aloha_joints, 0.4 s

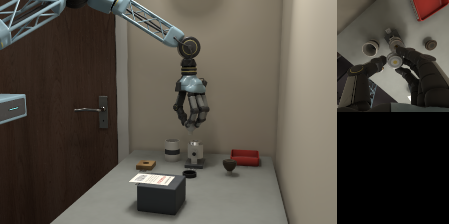R joints -53 53 -36 79 32 57 50, 739 415 1016, 3 -2 -100, 78 -63 3, 42, tips 0 -27 174, 30 16 176, 0 38 178, -30 18 176. Torso joints 596. Camera 858 -1001 1272, -14 98 -15, 99 14 0
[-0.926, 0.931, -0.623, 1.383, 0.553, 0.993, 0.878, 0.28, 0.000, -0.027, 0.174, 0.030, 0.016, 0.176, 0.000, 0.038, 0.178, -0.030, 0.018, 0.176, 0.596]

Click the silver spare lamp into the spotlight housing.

[-0.905, 0.961, -0.620, 1.318, 0.552, 1.015, 0.896, 0.18, 0.000, 0.006, 0.159, 0.030, 0.002, 0.170, 0.000, 0.010, 0.170, -0.030, 0.003, 0.171, 0.596]
